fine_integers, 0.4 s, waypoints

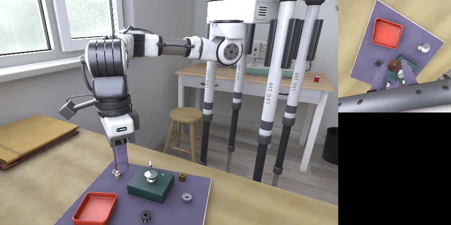R 791 138 118, -1 1 -100, -29 -96 0, 31. Camera 973 508 399, -61 -70 -38, -75 66 0
79071,13815,11793,-31052,4540,241,3128

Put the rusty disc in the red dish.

85264,12865,7081,-30890,5282,159,2795
